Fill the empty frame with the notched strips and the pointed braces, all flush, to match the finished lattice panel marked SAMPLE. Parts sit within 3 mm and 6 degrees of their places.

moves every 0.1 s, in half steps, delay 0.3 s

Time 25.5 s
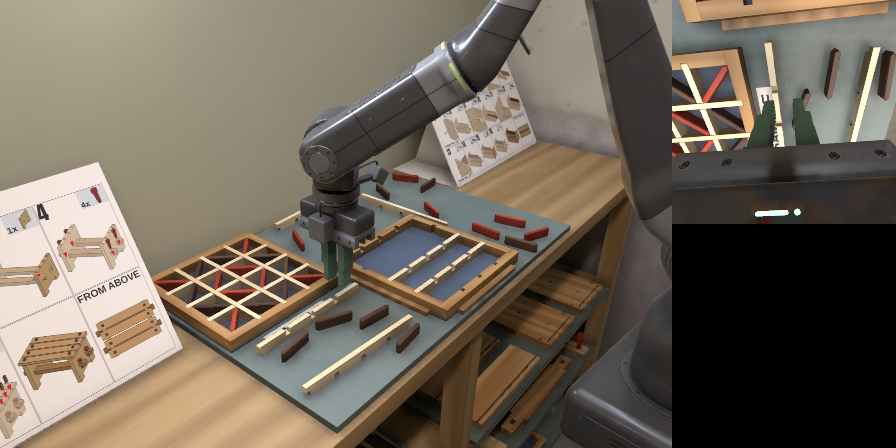C527 R495625447500600500574500433018e559505418

R472518477
R488518488
hold
R502500499500498500500
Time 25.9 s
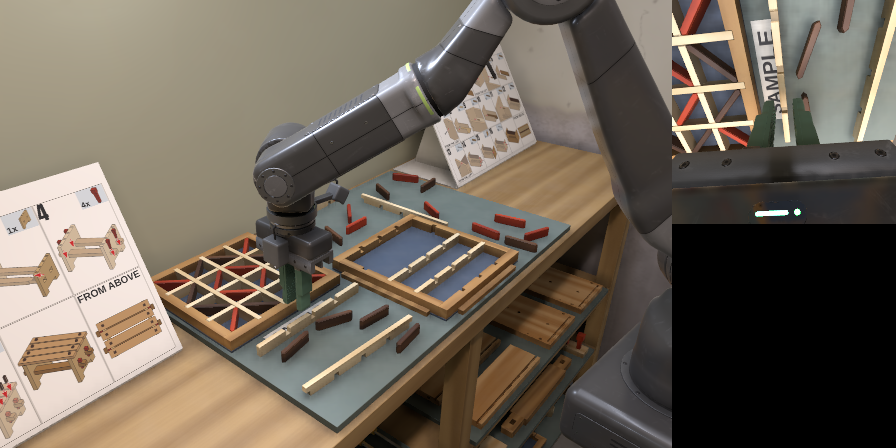C527 R481627435500600500574500433018e550510412

R503498501
hold
hold
hold
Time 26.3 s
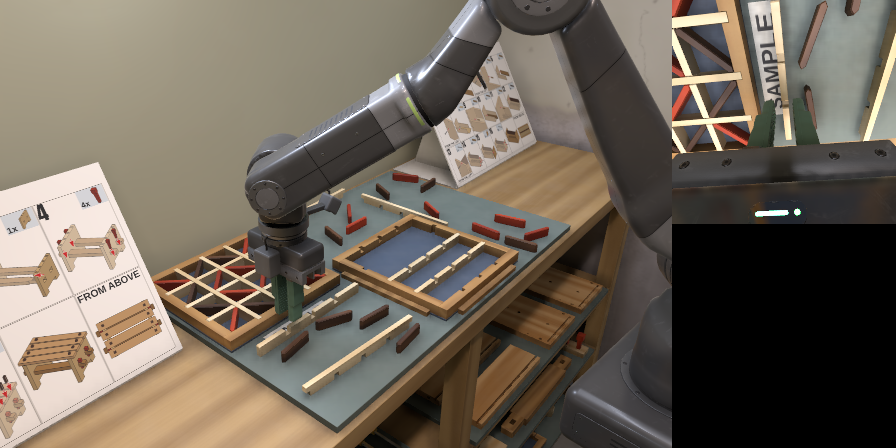C527 R479629433500600500574500433018e548512412

R504498502
hold
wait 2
R524512521
R543526544
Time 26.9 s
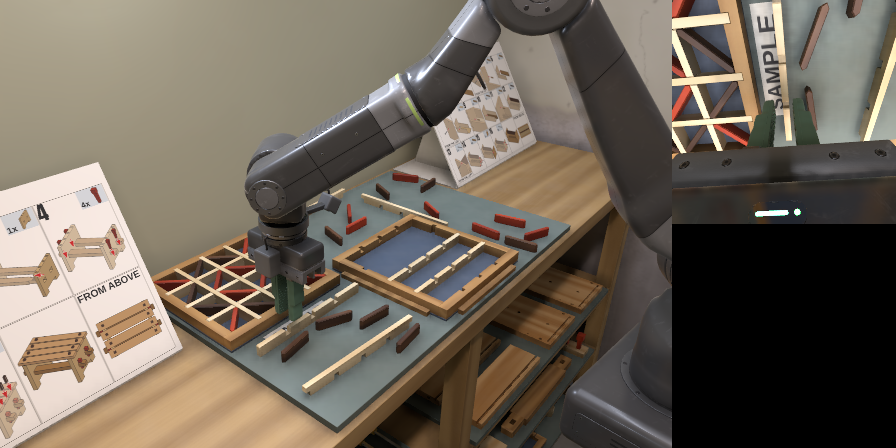C527 R480629434500600500575500433018e548512412

R545530548
R536524537
R523518523
R515512514
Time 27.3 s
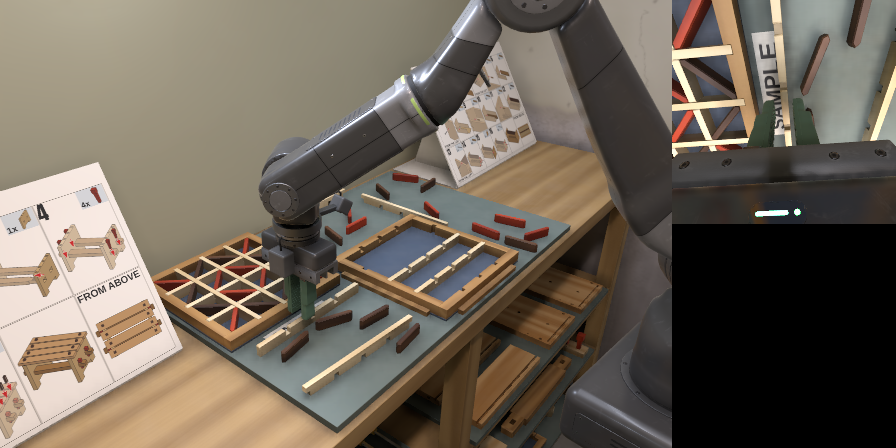C527 R485633440500600500575500433018e549512414

R509508507
hold
R503500501
R502498499500500500482
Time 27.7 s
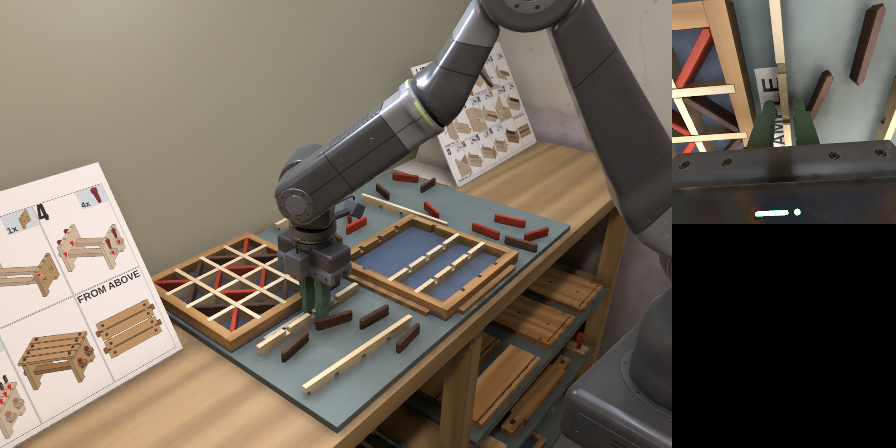C527 R489637444500600500575500434018e549512418

hold
hold
R503498501
hold
hold
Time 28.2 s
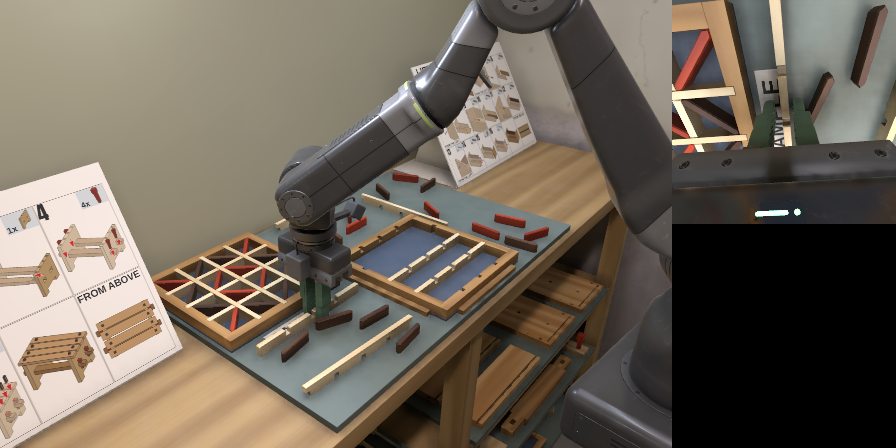C527 R489638444500600500575500434008e548512418

R503466501
R507436503
R523434523
R541452545
R557472568
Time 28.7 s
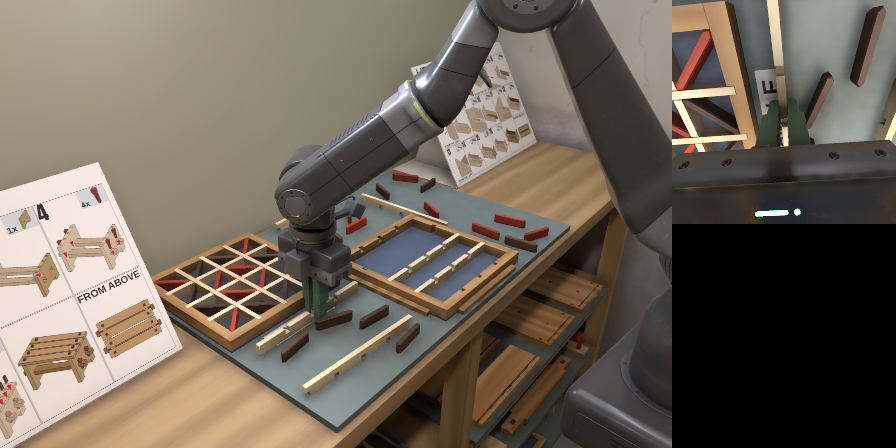C527 R489635444500600500575500434007e549511418

R569488580502500499500
R575496586
R575498586
R576498588502500499500
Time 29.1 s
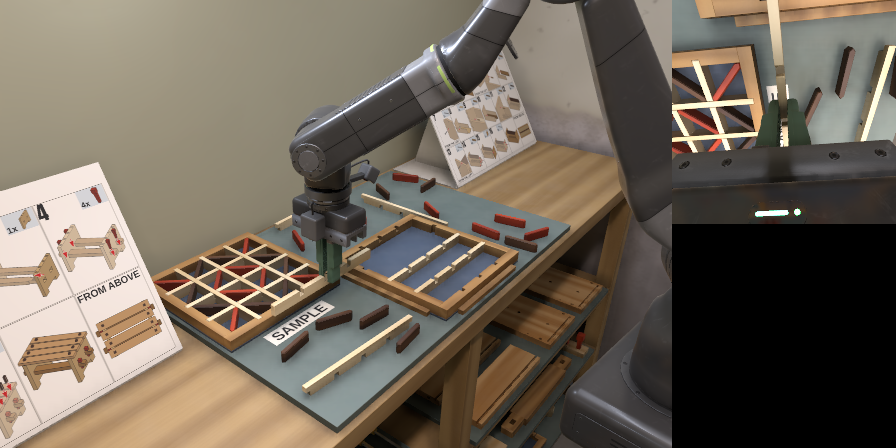C527 R496625453500600500575500434007e559505421

R575500586
R571500583503500498500
R569504580
R560510569
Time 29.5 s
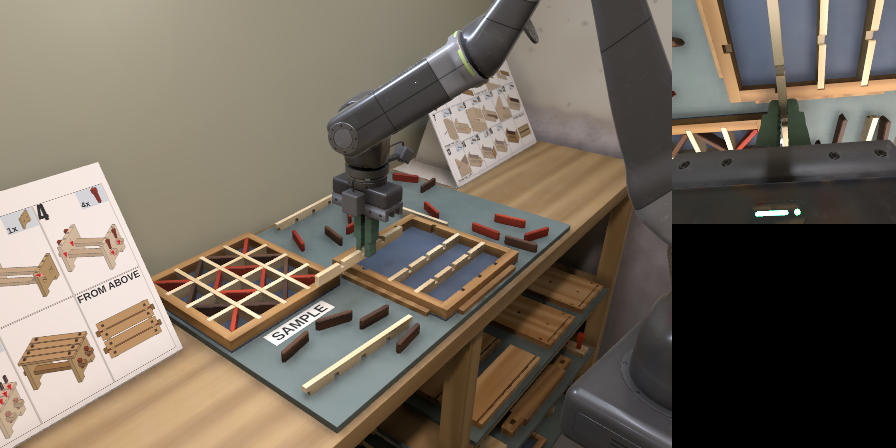C527 R512624472500600501575500434007e565503430

R548516553502502499500
R529520534
R516522516502500499500
R508514505
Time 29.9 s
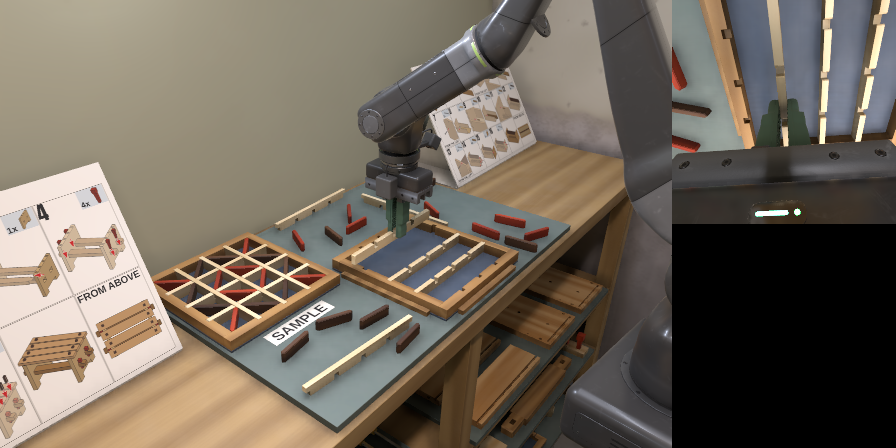C527 R526626489501600502575500434007e570503438

hold
hold
hold
hold
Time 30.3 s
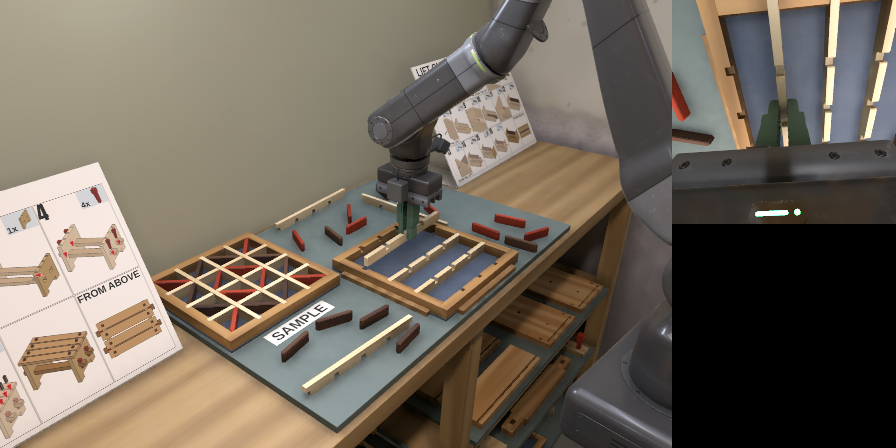C527 R530630494502600502574500433007e569505442

R499498498
hold
R499500498
hold
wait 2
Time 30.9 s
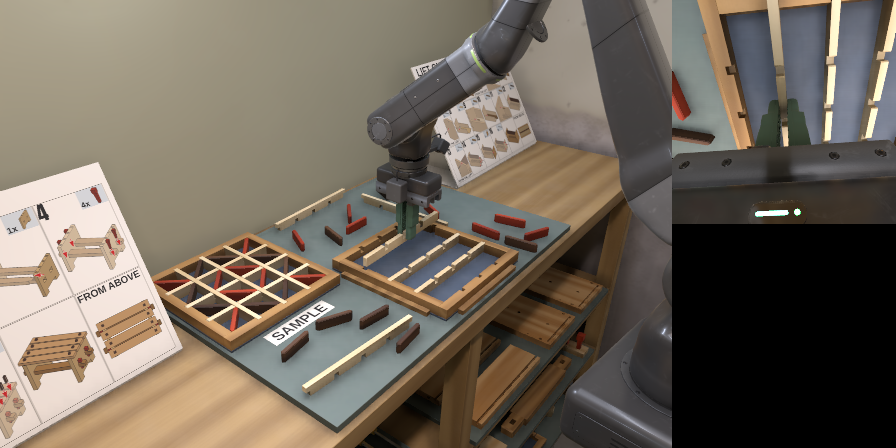C527 R530630494502600503574500433007e569505442

R501504497
R499510498
R499514498
R501516497
R501522497498500501500
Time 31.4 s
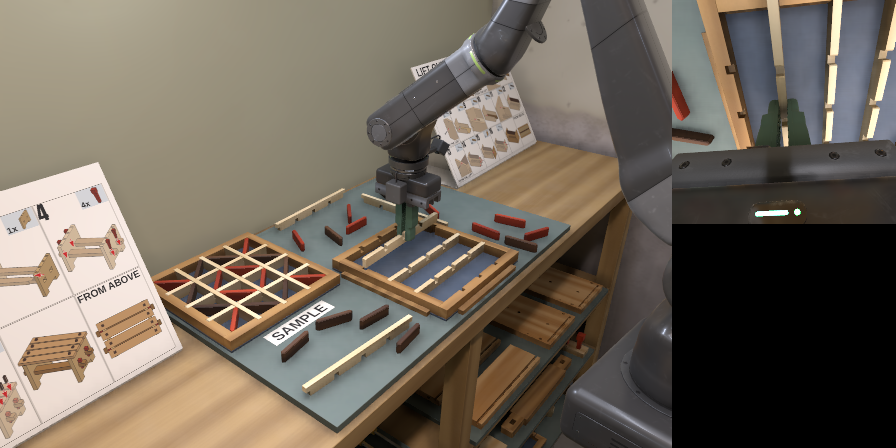C527 R530631494502600503574501433007e569505442

R502528499496500505500
R502520499
hold
hold
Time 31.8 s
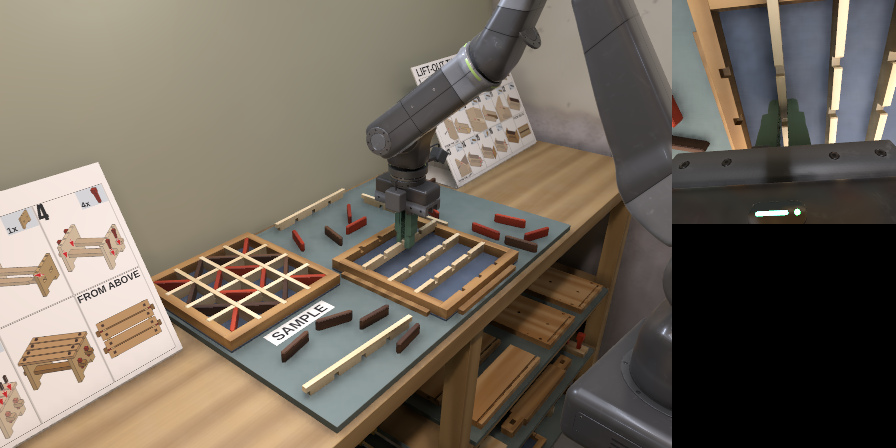C527 R529635494501600501574500433007e567507444

R502498499
hold
hold
hold
R502498499500500500511
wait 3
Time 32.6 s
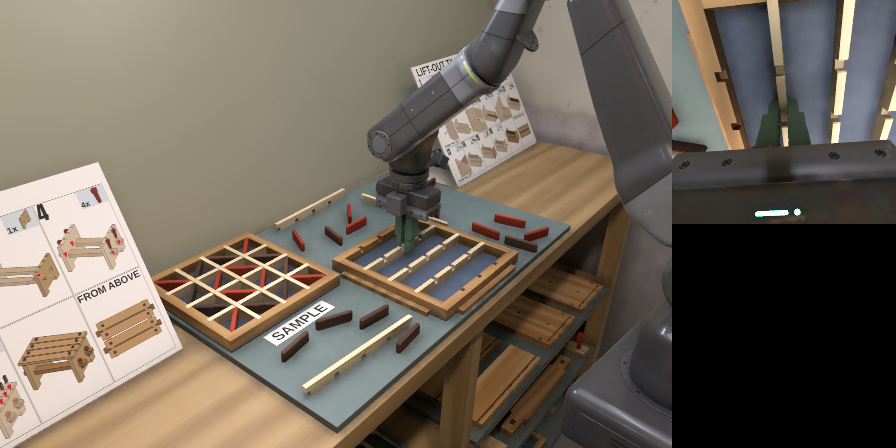C527 R530637494500600500574501433007e566508445

R502488499
R501464497
R492446502
R472448519502500503500
